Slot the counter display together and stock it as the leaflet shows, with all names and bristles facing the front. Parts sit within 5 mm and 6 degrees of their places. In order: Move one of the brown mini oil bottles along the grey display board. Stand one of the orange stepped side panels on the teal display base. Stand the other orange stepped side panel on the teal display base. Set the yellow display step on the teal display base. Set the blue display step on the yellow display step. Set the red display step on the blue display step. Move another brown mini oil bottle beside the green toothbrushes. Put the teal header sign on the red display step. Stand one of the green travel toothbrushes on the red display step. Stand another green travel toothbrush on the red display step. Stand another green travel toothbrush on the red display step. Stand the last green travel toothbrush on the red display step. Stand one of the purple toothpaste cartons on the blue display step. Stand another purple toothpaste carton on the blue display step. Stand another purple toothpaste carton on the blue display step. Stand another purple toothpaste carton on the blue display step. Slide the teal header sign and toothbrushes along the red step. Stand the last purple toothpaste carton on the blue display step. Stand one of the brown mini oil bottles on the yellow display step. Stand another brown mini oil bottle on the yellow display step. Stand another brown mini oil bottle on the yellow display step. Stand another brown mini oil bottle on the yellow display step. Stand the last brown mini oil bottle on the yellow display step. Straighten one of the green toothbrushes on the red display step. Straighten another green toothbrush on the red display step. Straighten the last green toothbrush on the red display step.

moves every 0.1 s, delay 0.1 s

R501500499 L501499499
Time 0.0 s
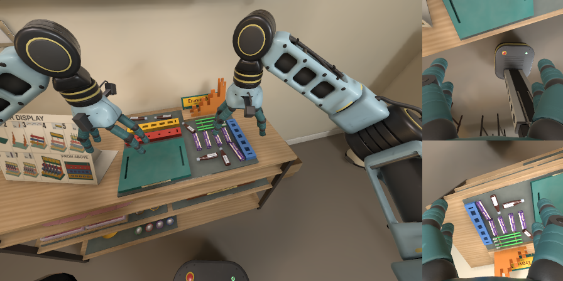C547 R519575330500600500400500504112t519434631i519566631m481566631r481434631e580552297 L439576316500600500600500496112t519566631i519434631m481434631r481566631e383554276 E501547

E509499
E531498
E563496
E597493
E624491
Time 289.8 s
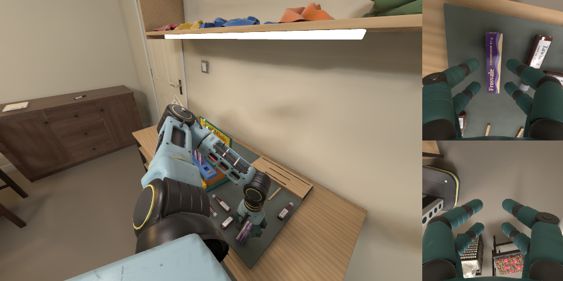C534 R615584129502600499557498418024t519480631i519520631m481520631r481480631e539531113 L533646323500600500425500566034t518525631i519475631m481475631r481525631e473555353 E570534

hold
L500500501
hold
hold
hold
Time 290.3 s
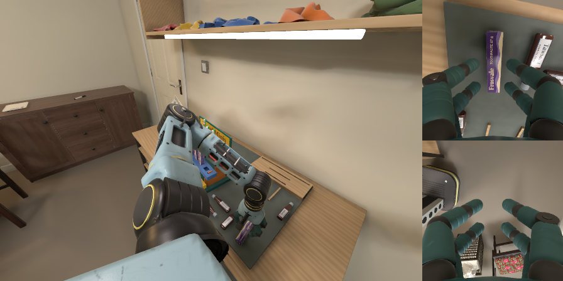C534 R615584129502600499557498418024t519480631i519520631m481520631r481480631e539531113 L533646323500600500425500566034t518525631i519475631m481475631r481525631e473555353 E570534

L497508500
L496516500
L496520501
L498519501
L499517500
L499514499
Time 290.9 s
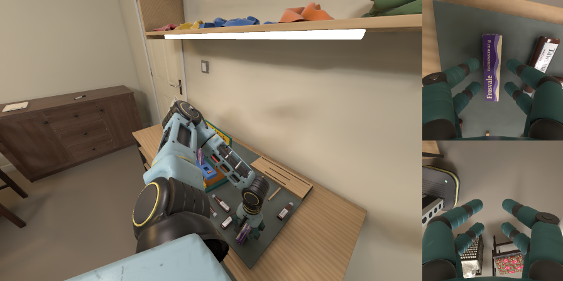C534 R615584129502600499557498418024t519480631i519520631m481520631r481480631e539531113 L532652323500600500425500566034t518525631i519475631m481475631r481525631e478553354 E570534

L499509500
L499504500
hold
hold
hold
hold
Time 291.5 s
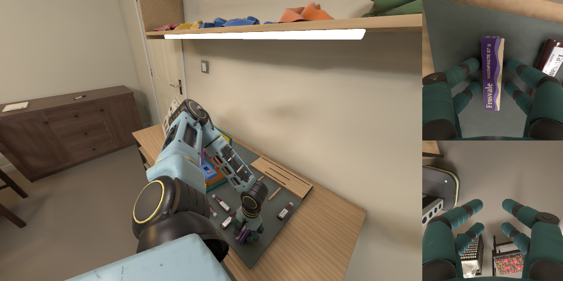C534 R615584129502600499557498418024t519480631i519520631m481520631r481480631e539531113 L532656323500600500425500566034t518525631i519475631m481475631r481525631e482552354 E570534

Lt500495500i500506500m500505500r500494500
Lr500490500
Lt500495500m500505500r500495500
Lt500495500i500506500m500505500r500495500
Lt500495500m500505500r500496500
Lt500499500i500501500m500503500r500499500
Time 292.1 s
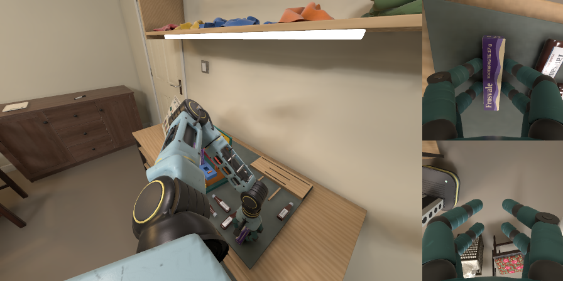C534 R615584129502600499557498418024t519480631i519520631m481520631r481480631e539531113 L532656323500600500425500566022t518519631i519481632m481480631r481518631e482552354 E570534

Lt500491496i500515494m500515494r500485494
Lt500482491i500528485m500527486r500473486
L499498500t500479490i500532482m500531483r500469483
L499489500i500532482m500531483r500469482
L499481501499499500500t500477489i500535479m500534480r500466479
L498479502497494502500i500536478m500535479r500465478
